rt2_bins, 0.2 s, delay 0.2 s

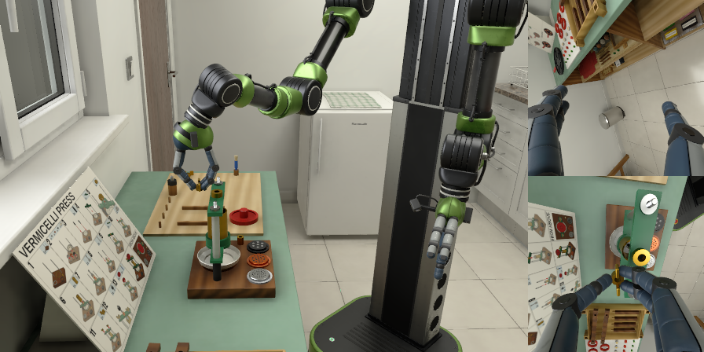R 732 -118 263, -4 4 -100, -86 51 5, 8, tips 0 -14 146, 12 11 147, -12 12 146. L 473 365 167, 67 24 -70, -66 -24 -71, 126, tips 0 75 145, 12 -74 147, -12 -74 147. Base. Camera 1292 731 683, -62 -69 -37, -74 67 1

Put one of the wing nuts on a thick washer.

0 129 147 130 128 128 154 255 128 128 128 128 128 128 128 128 128 128 128 128 128 128 128 0 128 128 128 128 128 128 128 128 128 128 128 128
